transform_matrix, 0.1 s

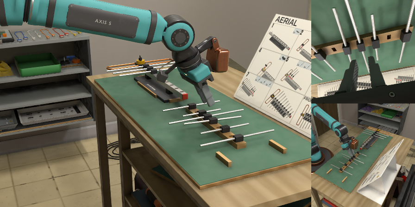R 754 -123 86, 44 -2 -90, 4 100 0, 21. Base. Camera 145 -1099 502, 39 85 -35, 91 -42 -3
matrix: -0.897 0.043 0.439 0.754 0.039 0.999 -0.018 -0.123 -0.440 0.001 -0.898 0.086; gripper: 0.021
base: 0.000 0.000 0.000

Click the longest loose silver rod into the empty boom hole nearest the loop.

matrix: -0.897 0.044 0.440 0.754 0.039 0.999 -0.022 -0.124 -0.440 -0.002 -0.898 0.074
